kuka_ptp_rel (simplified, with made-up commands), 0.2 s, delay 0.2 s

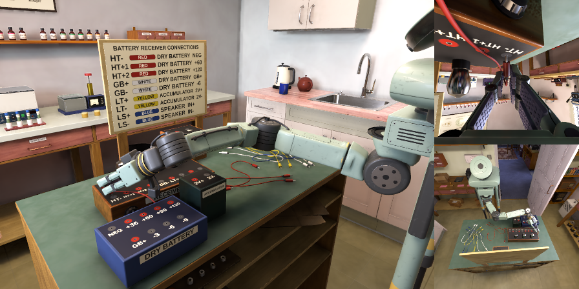R joints -15 98 -85 82 42 -78 75, 729 580 111, 76 38 -53, -44 90 0, 11. Torso joints 607. Base. Camera 26 837 482, 68 -64 -35, -68 -73 1

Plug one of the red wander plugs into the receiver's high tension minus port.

PTP_REL {A1 0.02, A2 -0.02, A3 0.00, A4 0.06, A5 -0.03, A6 -0.02, A7 0.03}
GRIP(8.7)
